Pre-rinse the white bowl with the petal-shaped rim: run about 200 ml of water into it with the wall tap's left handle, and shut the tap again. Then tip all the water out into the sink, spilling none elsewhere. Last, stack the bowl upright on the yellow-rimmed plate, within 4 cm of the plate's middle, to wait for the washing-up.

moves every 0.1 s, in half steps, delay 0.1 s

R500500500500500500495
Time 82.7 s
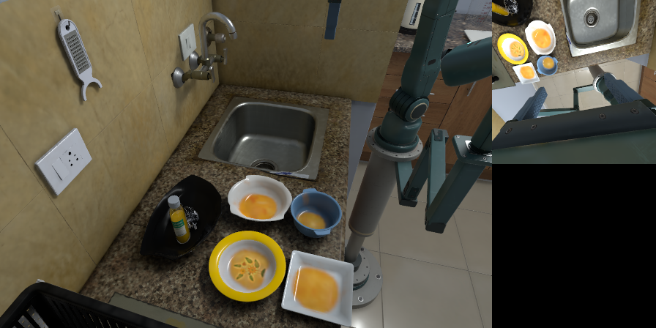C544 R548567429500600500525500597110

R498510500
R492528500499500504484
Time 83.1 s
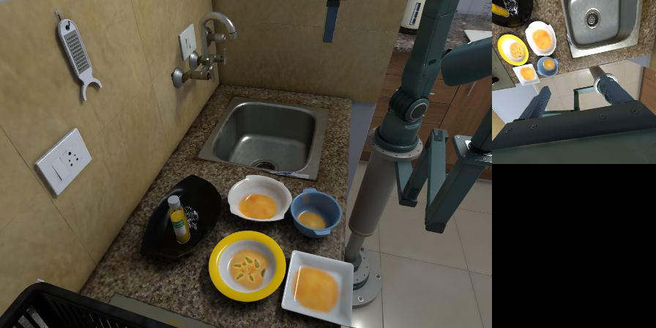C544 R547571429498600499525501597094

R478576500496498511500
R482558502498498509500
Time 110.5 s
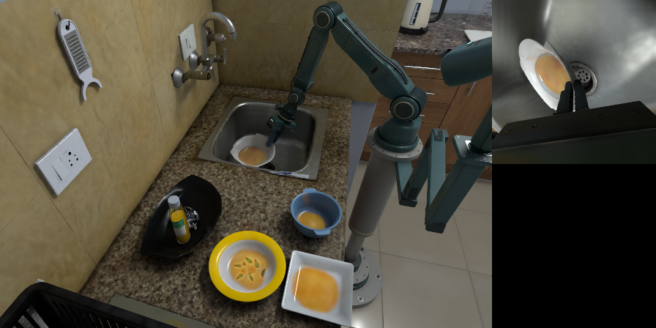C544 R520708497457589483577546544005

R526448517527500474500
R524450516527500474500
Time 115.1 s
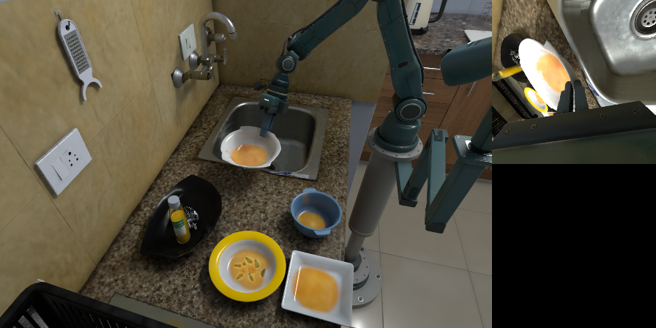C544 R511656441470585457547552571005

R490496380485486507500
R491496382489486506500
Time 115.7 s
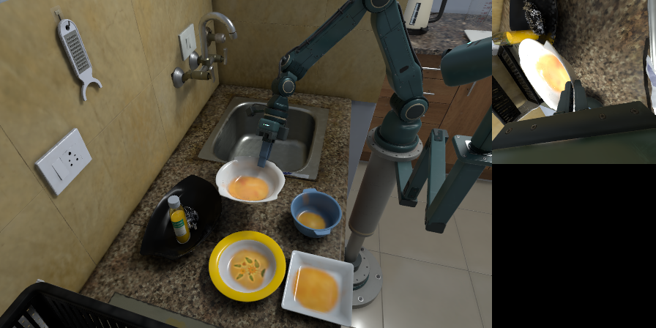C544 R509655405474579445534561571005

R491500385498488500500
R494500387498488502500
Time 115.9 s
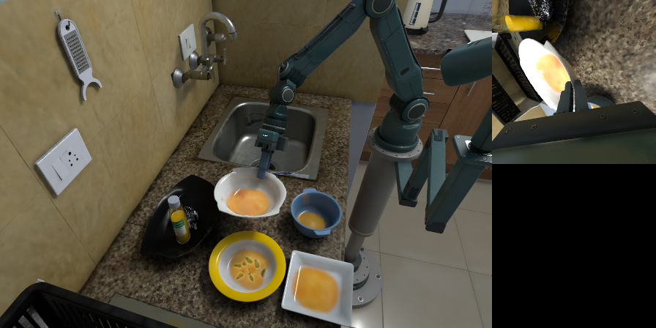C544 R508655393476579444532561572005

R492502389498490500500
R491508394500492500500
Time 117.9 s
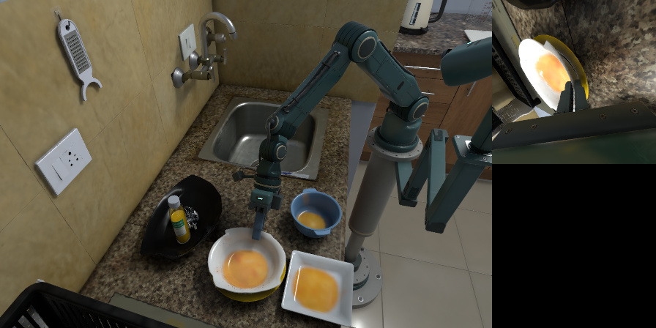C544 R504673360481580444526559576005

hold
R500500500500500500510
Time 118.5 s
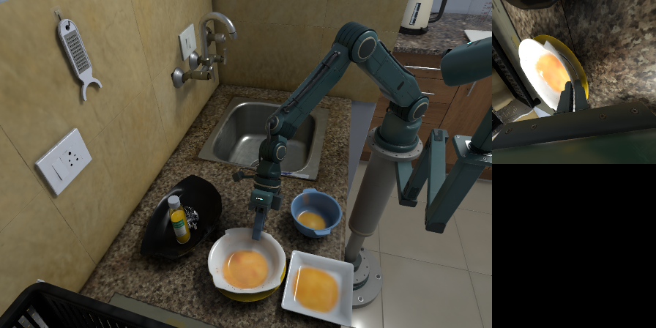C544 R504673360481581444526559576012

hold
R503496505
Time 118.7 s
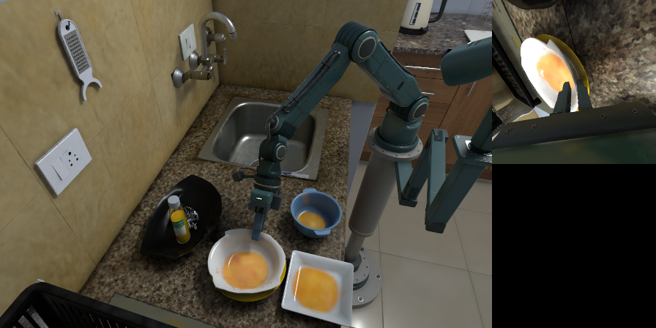C544 R504673360481580444525560576013

R505486515
R507468523500500500507
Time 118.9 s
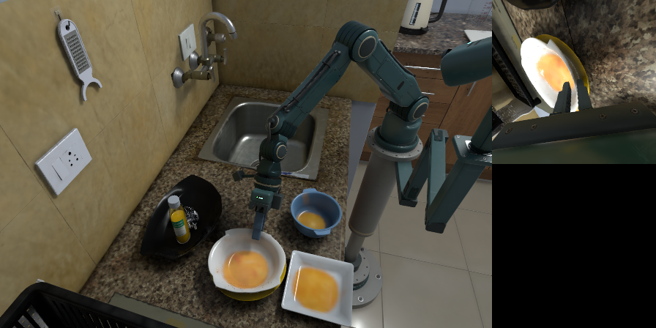C544 R505673361481580444526559576013

R507452527
R509434527500500500530
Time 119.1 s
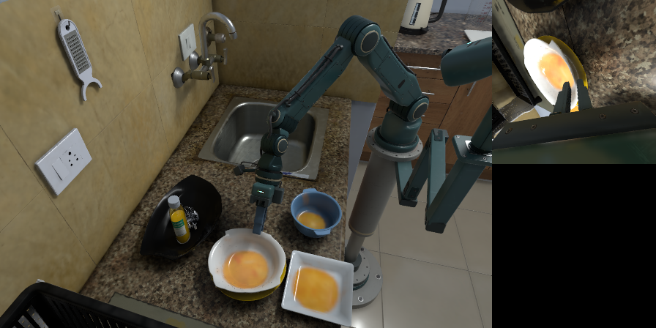C544 R505669363481580444526559576013

R509416523
R506406519500500500540
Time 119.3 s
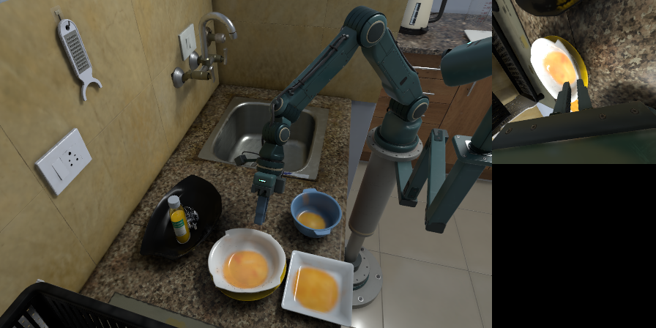C544 R506662366481580444526560576021

R505408517500500500530
R505424515500500500517
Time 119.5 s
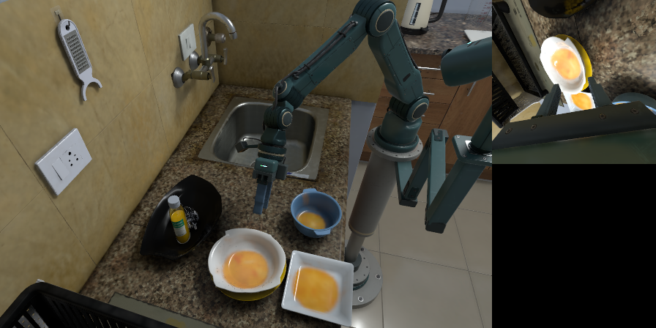C544 R507652368481580444526560576061

R504444511
R501468506
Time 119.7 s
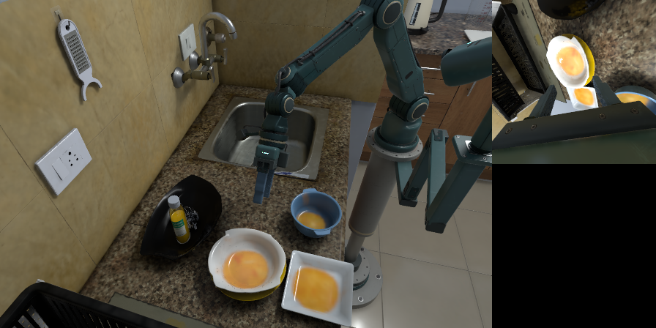C544 R508644369481580444526560576070

R500486502
hold
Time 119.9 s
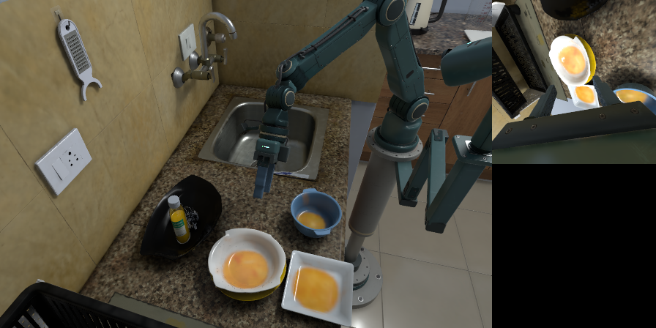C544 R508642370481580444526560576070

hold
hold
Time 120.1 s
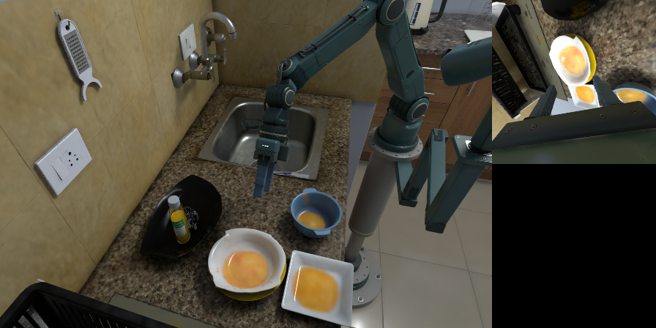C544 R508642370481580444526560576070

hold
hold
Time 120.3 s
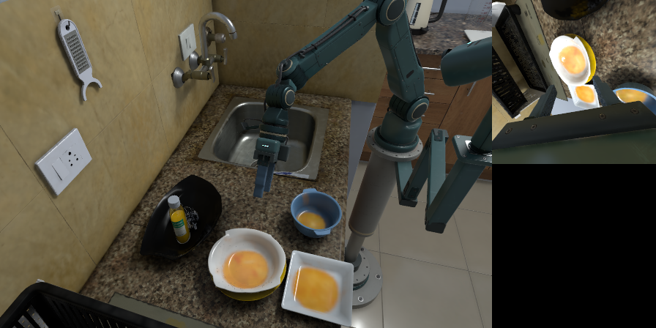C544 R508642370481580444526560576070

hold
hold
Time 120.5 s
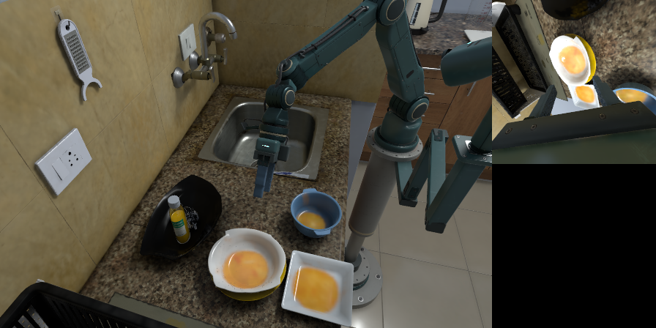C544 R508642370481580444526560576070

hold
hold
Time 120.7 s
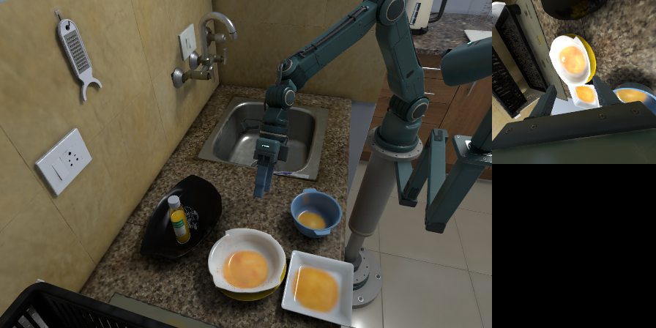C544 R508642370481580444526560576070

hold
hold
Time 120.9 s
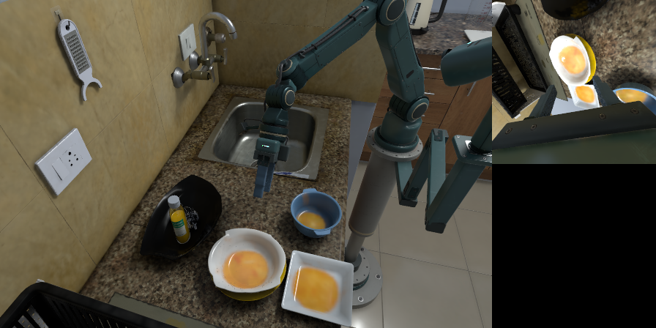C544 R508642370481580444526560576070

hold
hold
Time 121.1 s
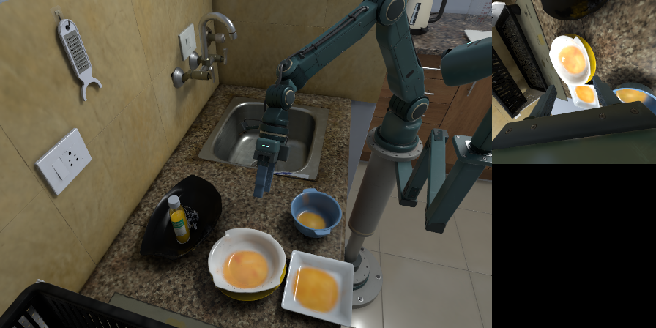C544 R508642370481580444526560576070

hold
hold
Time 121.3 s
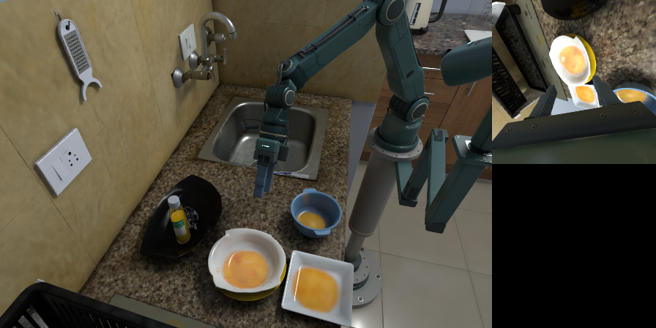C544 R508642370481580444526560576070

done
